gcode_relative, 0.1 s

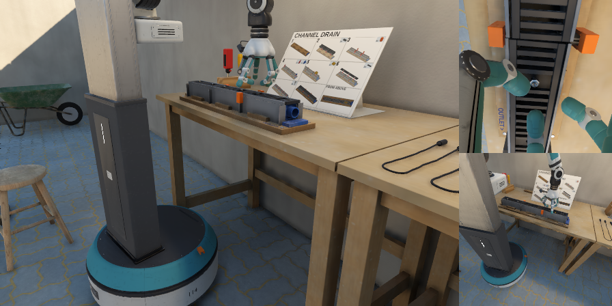R 219 -452 969, 0 0 -100, 49 -87 0, 37, tips 0 -22 133, 113 -36 129, 21 29 140, -13 17 133, -112 -37 130. Base. Camera -572 -1151 1100, 64 69 -34, 73 -69 -1

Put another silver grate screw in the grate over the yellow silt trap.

G91 G1 X9.2 Y7.7 Z-0.6 A0.4 B1.5 C2.7 S37.3
